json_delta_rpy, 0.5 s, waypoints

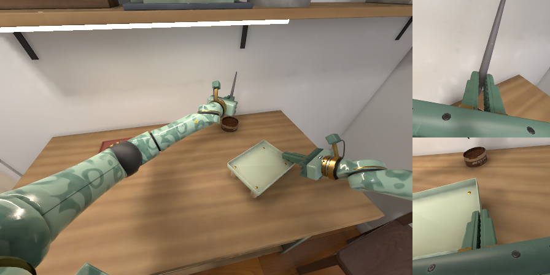R 620 -131 64, 50 73 -46, 82 -57 -2, 2. L 796 127 154, 97 -17 -18, -17 -99 -1, 10. Base. Head 19 43. Camera 179 27 496, 69 24 -68, 32 -95 0

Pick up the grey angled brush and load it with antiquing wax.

{"right": {"position": {"x": 0.2, "y": -0.3, "z": -1.5}, "rotation": {"roll": -0.3, "pitch": 0.4, "yaw": 0.0}, "grip": 0.00}, "left": {"position": {"x": 6.1, "y": -15.9, "z": -53.0}, "rotation": {"roll": 0.0, "pitch": 0.1, "yaw": 0.0}, "grip": 0.00}}
